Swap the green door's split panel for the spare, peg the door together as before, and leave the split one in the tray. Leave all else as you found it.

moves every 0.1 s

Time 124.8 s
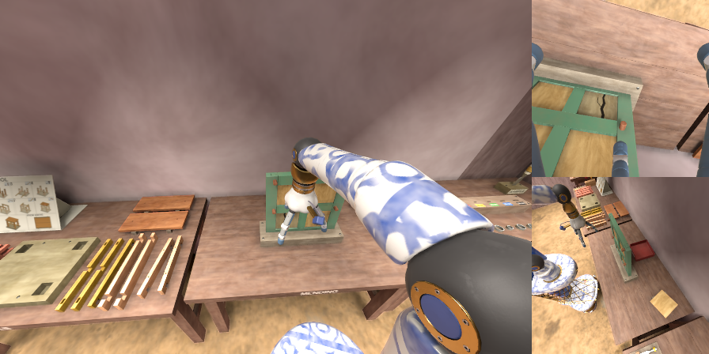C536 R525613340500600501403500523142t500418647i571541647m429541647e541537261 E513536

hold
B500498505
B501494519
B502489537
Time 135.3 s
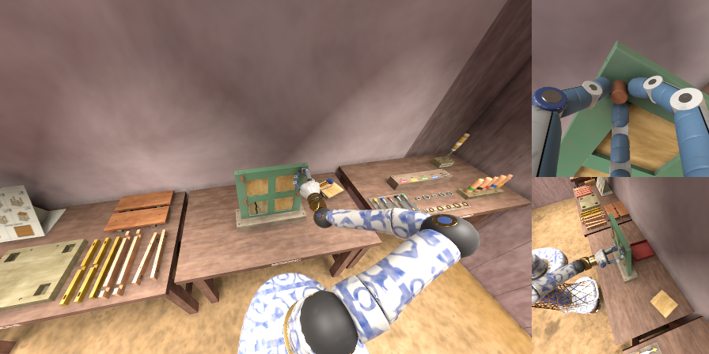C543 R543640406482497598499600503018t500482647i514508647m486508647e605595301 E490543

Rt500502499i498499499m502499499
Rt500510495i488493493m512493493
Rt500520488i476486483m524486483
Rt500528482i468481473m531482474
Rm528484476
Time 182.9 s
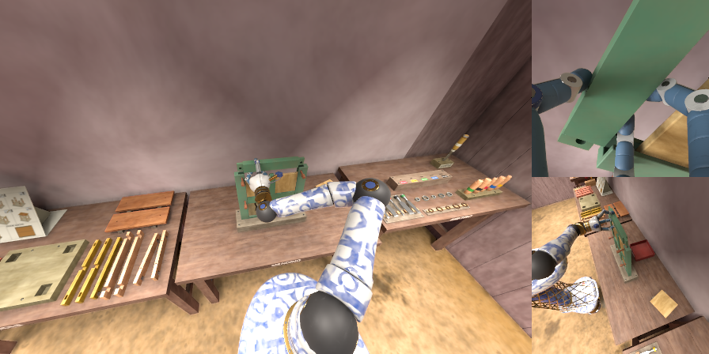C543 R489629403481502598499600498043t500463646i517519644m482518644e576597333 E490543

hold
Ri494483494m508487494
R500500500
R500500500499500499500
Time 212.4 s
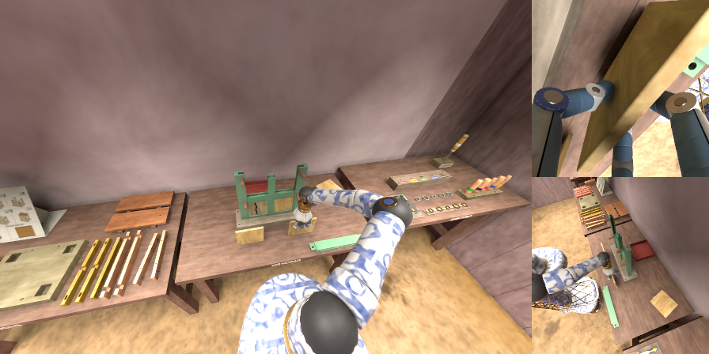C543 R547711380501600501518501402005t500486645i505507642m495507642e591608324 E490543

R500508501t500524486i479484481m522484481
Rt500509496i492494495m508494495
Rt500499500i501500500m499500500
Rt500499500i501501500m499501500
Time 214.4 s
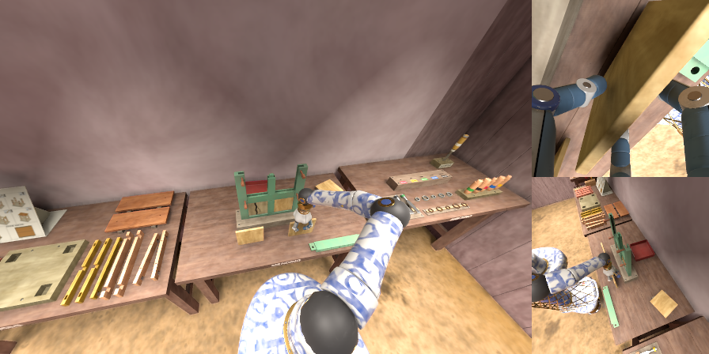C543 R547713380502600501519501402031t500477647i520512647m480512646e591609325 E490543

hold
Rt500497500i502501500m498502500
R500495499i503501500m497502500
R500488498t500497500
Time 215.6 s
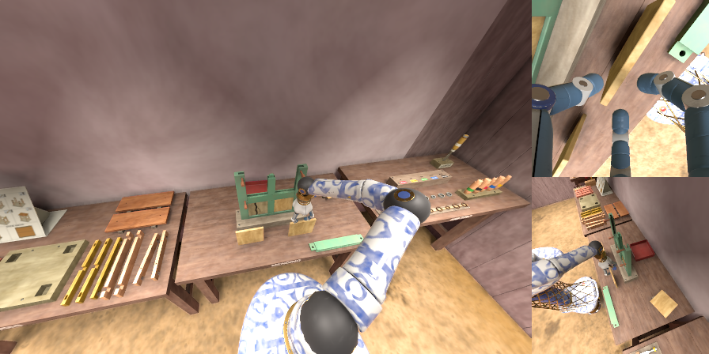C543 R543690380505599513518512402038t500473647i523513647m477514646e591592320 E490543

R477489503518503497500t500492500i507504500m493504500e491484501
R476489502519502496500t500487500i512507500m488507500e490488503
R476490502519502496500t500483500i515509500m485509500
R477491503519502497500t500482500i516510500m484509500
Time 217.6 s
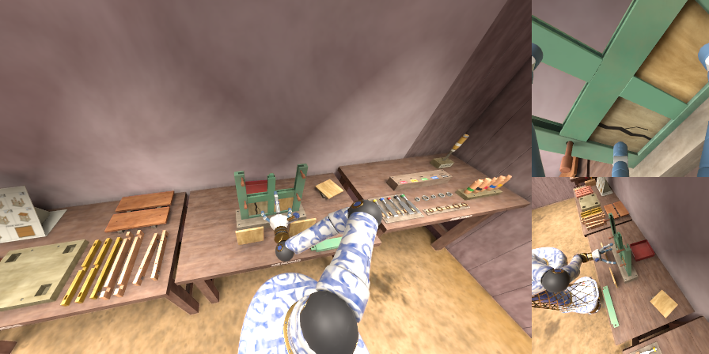C543 R513681390490508599504600493142t500418646i571541646m429541646e581623334 E490543

R494502505518495505500
R494503505517495505500
R494503509514496504500
R494502514510497503500
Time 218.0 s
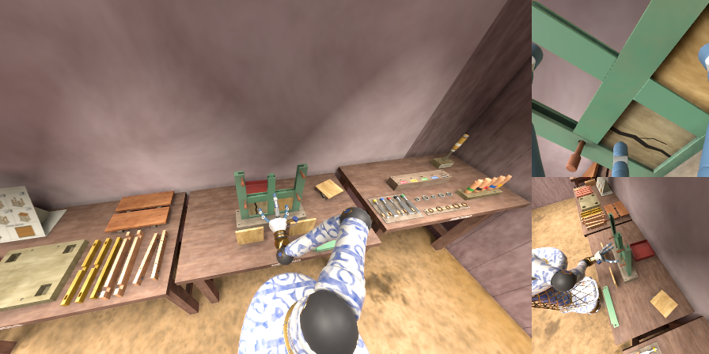C543 R510681393484483597497599517142t500418646i571541646m429541646e577634335 E490543

R495501519
R496500520
R497499517
R498499511
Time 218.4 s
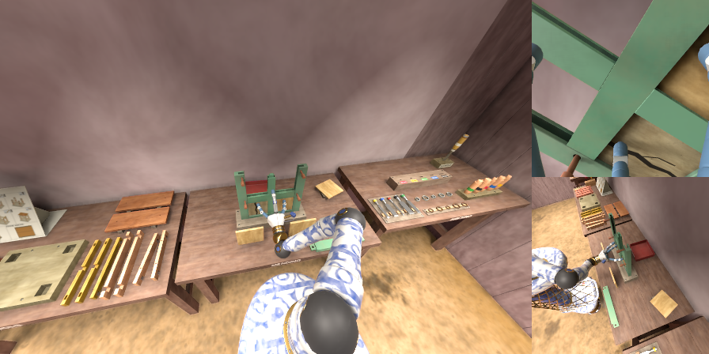C543 R508681400483479596495598521142t500418646i571541646m429541646e574635336 E490543

R500500505
R500500502
hold
Rm501500501
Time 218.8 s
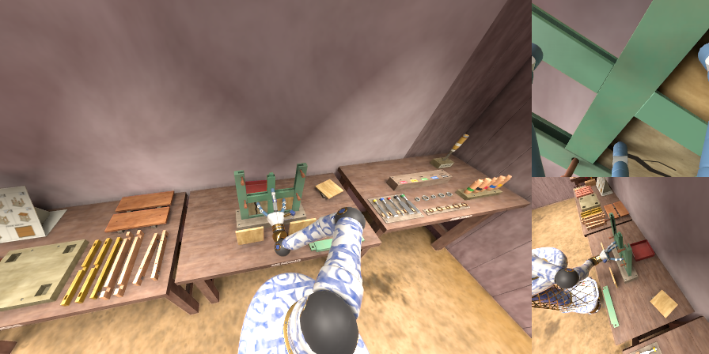C543 R508681402482479596495598520142t500418646i571541646m429541646e574635336 E490543

hold
R500497502501500500500m501499501
R499494503
R499491503
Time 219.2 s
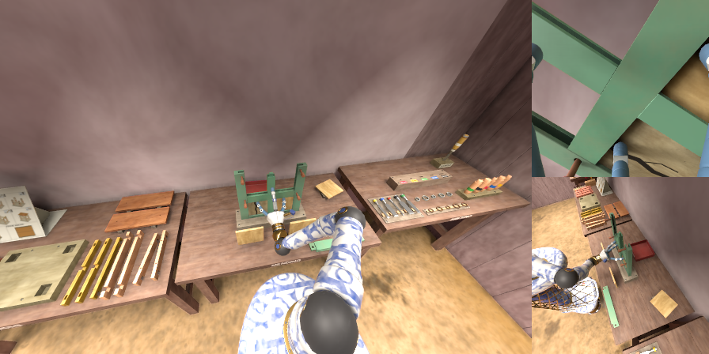C543 R508680402482479596495598521142t500418646i572542646m428542646e574634336 E490543

R499489503i499499501
R500487503
R500484502i498496502m503496502e500488502
R500482502m503493502
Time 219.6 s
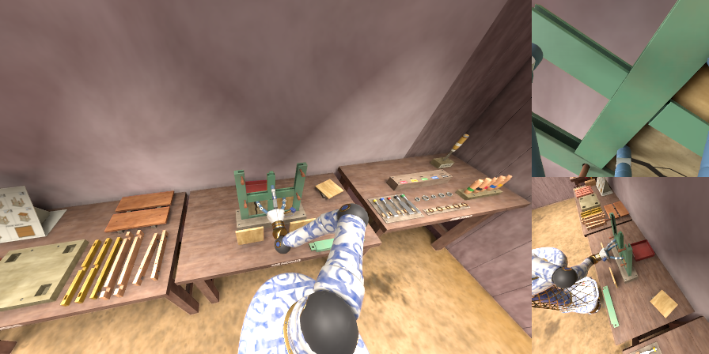C543 R508676402482480596495598519142t500418646i572549644m427548644e575630336 E490543

R499482502i496492503m505492503
R500487502i497488504m505491504
Ri496487504m505490504
Ri496486504m506489504
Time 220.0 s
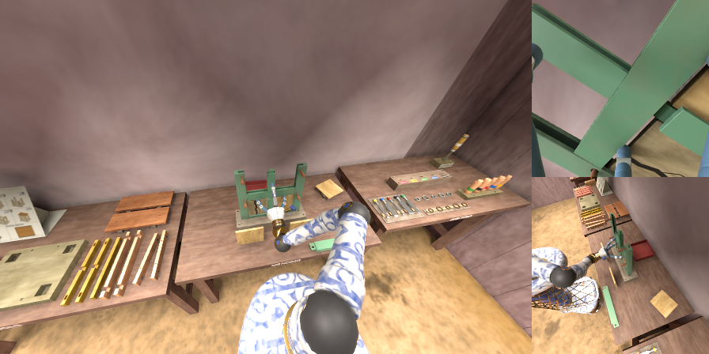C543 R508673402482480596495598520142t500418646i572547645m428547645e576627336 E490543

Ri494487504m506488504
Ri495486504m505487504
Ri495486504m504487504
Ri496486504m505488504
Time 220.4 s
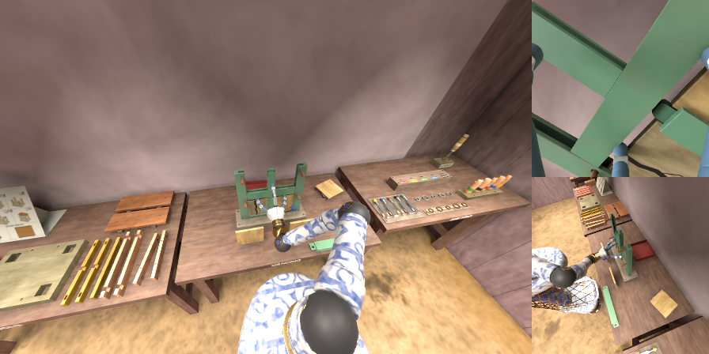C543 R508673402483480596495598520142t500418647i572542646m428541646e576628336 E490543

Ri495487504m505489504
hold
R500496501501500500500
hold
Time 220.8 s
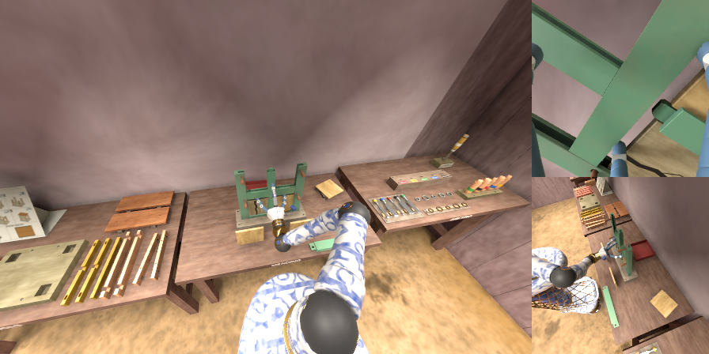C543 R508673402482480596495598519142t500418647i571539647m429539647e576627336 E490543

Ri495492502m505492502
R499496501m505493502
R499496501502500500500i495493502
R500497501503500500500m505494502
R500498501505500501500i495494503m505495502
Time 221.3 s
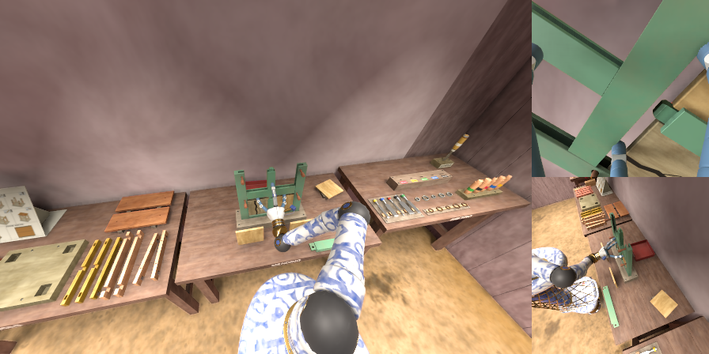C543 R508673402483479596495598521142t500418647i571539647m429539647e576628336 E490543

R500498502508500501500i495494503
R499496504509500501500m504495502
R499494506507500501500i495494503
R499489507505500501500m503495502
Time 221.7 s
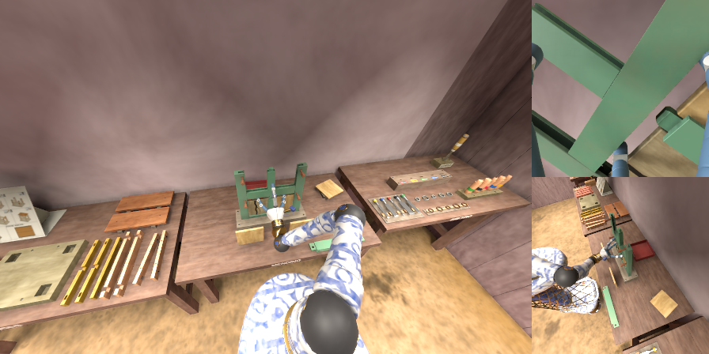C543 R508672404483469594494595530142t500418647i570541647m431540647e574632337 E490543

R499481505i496493502
R499473503m502494502
R499466503i497492502
R499463503
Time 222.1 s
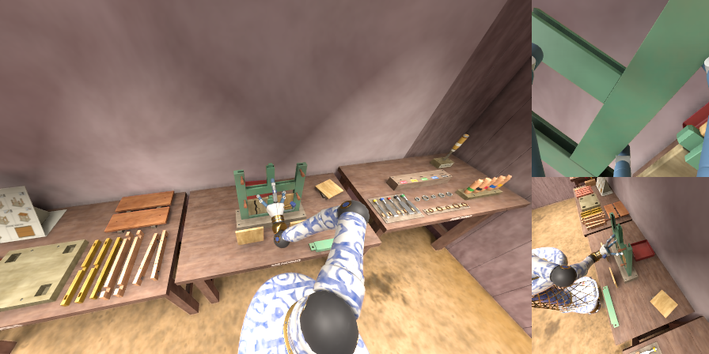C543 R507663405483469593494595531142t500418647i570543647m430544646e575625337 E490543

R500462502i498491502m502490502
R500462502i498490502m502489502
R500462502m502488502e503475497
R500463502i499489502e502473497
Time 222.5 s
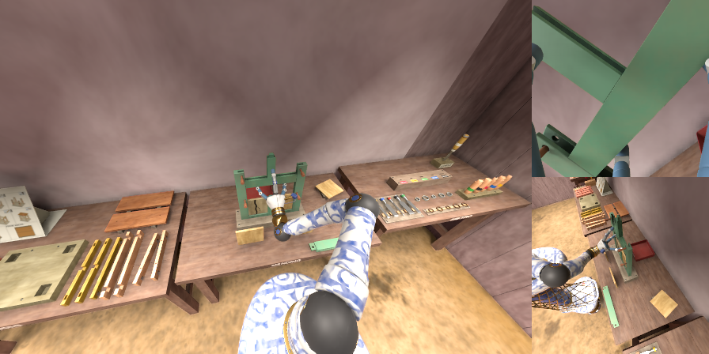C543 R507649405483469593493595531142t500418647i569543646m430542646e578615335 E490543

R500463502m501489502
R500463502
R500466501m501489503
R500472501i500489502
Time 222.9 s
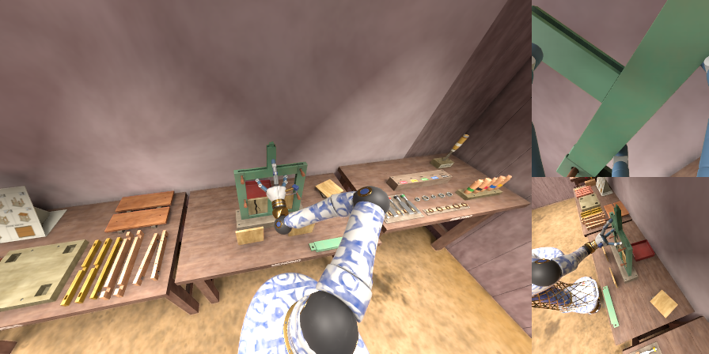C543 R507636405483469593493595531142t500418647i569540647m429542646e580605333 E490543

R500482501
hold
Ri501494501
Ri501495501
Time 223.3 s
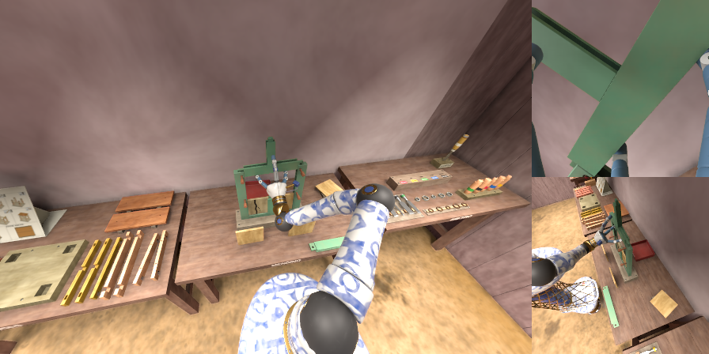C543 R507632405483468593494595531142t500418647i570537648m429540647e580602332 E490543

Ri501496500
Ri501497500
Ri502498500m501492501
hold
Ri501499500m501493501
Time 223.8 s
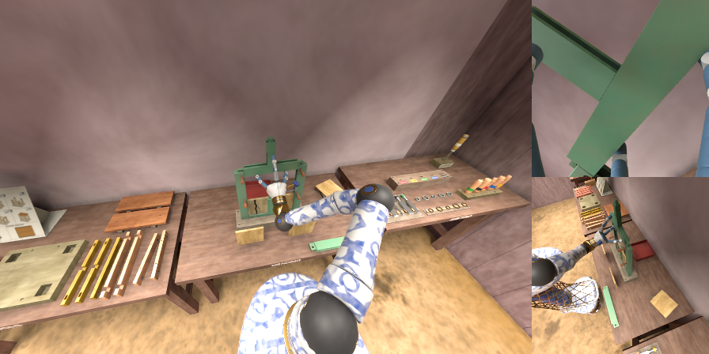C543 R507632405483468593494595532142t500418647i572538647m429539647e580602332 E490543

Ri500499500
Rm501493501
Ri500499500m501493501
Ri500499500
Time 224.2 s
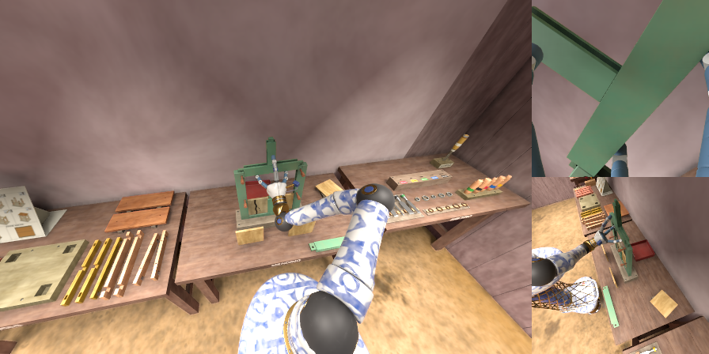C543 R507632405483468593494595532142t500418647i572539647m429540647e580602332 E490543

Rm501494502
Ri499499500
Ri499499500
Ri499499500
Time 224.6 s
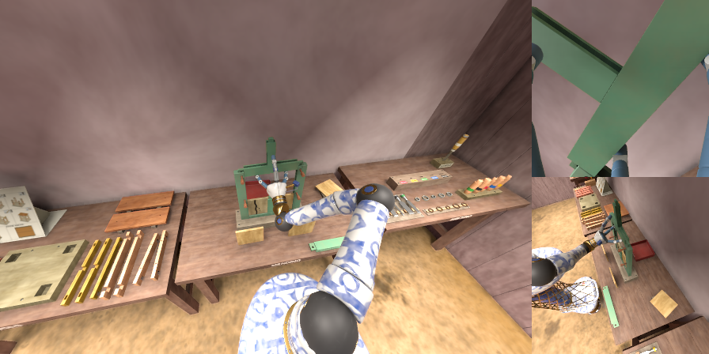C543 R507632406482468593494595532142t500418646i571540646m429541647e580602332 E490543

hold
R499498500501500500500i499499500
R498496499501500498500
R497495498502501496500
R497495498502501495500
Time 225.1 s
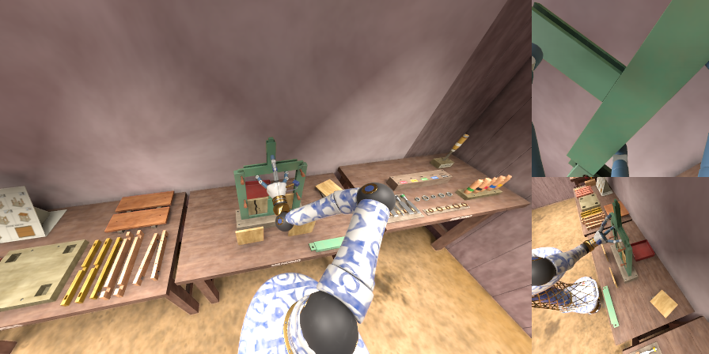C543 R507631405481467593498594533142t500418646i572544645m429540647e580600332 E490543

R497495498502500494500i498495502
R498496497501500494500
Ri499495502m501496500
Ri498494503
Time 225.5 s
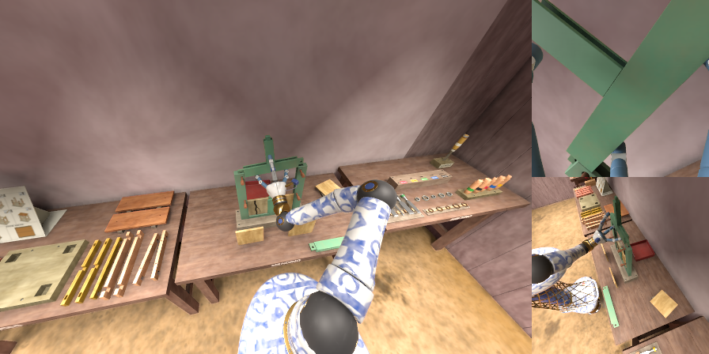C543 R506630404479467592505594534142t500418646i572543646m430538648e579597331 E490543

Rm500498500
Ri498494502
R499498500501500499500m500499500
R500502499500499501500i498494502m500499500
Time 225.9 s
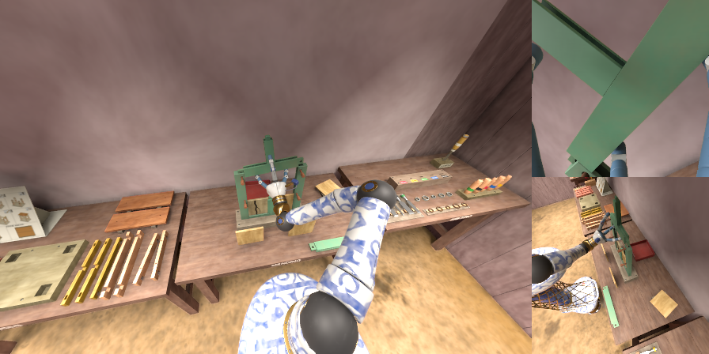C543 R506630404479467592505594535142t500418646i572542646m430538647e579597332 E490543

R502507499499497505500i497494502m499500500
R503510497497497505500m499501500
R503508495496498504500i499501500m499503500
R502505490494501502500i501504499
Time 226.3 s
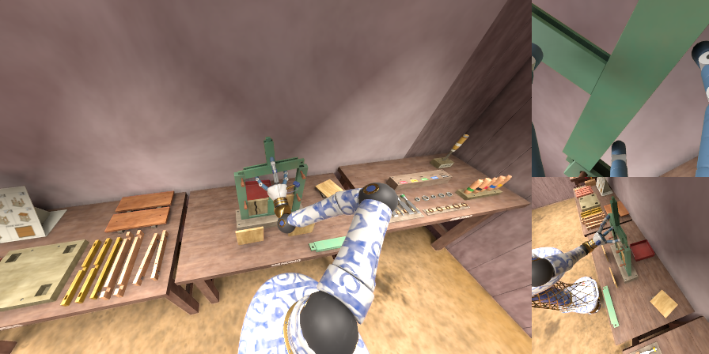C543 R507633403478469592498595531142t500418647i569537648m429539647e581600331 E490543

R502501485492503499500t500501500m501502499
R499500486490503498500t500507500i496500499m506498500
R494500492491502498500t500512500i491495499m510495500
R490501497492502498500t500512500i491495499m510494500
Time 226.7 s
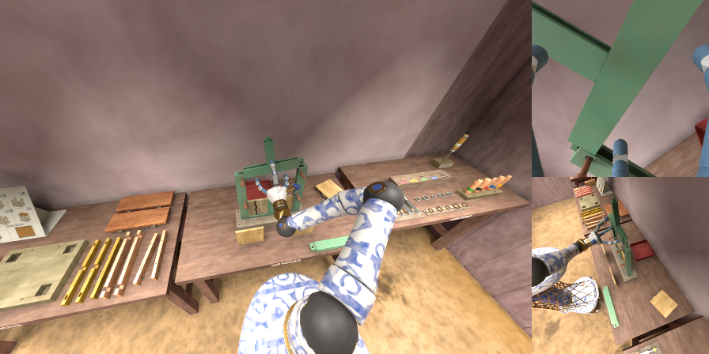C543 R506634398481481596501598519135t500425647i565538647m434538647e582595329 E490543

R488501499493501498500t500509500i492495499m509495499
R488501501493500498500t500506500i491495500m509495500e492489502
R489501501493500498500t500505500i490494500m509495500e491489502
R488501501493501499500t500505500i490494500m510494500e491489503
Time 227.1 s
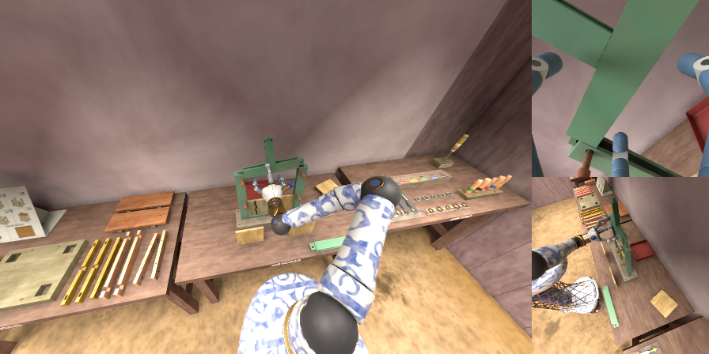C543 R502635398481492598504600509111t500435647i554531647m446532647e578592330 E490543

R488501500493501499500t500506500i490494500m509494500e491492503
R488501501492500498500t500507500i490494500m509494500
R489502501492500498500t500508500i496498500m504498500
R489501501493500498500t500508500i496498500m504498500
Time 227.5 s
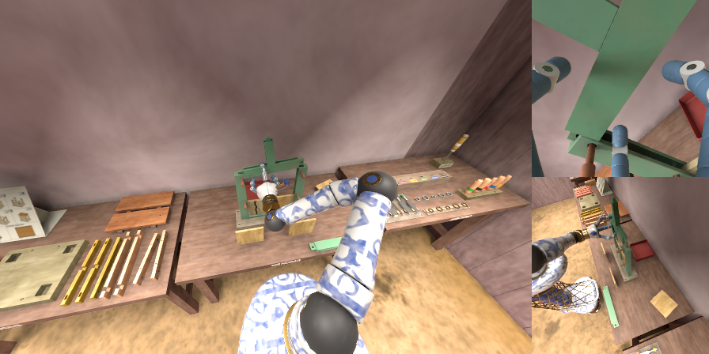C543 R496636399482503598506600498090t500443647i544525647m456525647e575588331 E490543

R488501501494500498500t500508500i497499500m503498500
R492501500495501499500t500497500i498499500m502499500
Rt500510499i481489497m519489497
Rt500503500i499499500m501499500
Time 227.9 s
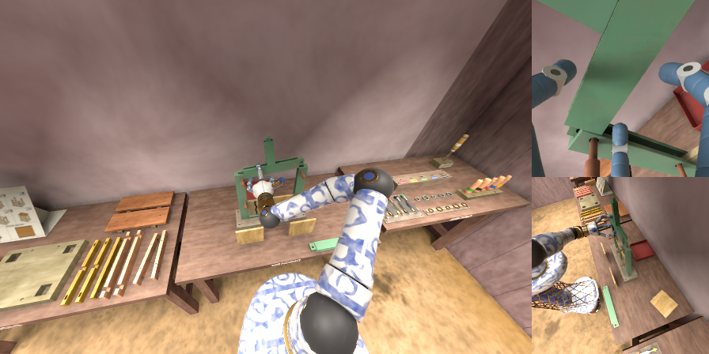C543 R493637399483510598507599491079t500448647i539523647m461523647e572586332 E490543

hold
Rt500499500
Rt500501500
R500499500t500501500m499501500
